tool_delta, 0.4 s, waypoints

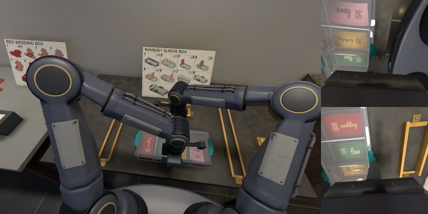R 70 580 383, 0 100 3, 12 -3 99, 0. L 50 580 210, 0 100 -2, -12 -2 -99, 0. Base. Camera 655, 0 76 65, 100 0 0

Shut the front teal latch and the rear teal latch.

R500494496501500500500 L499493495500500500501 B500500500
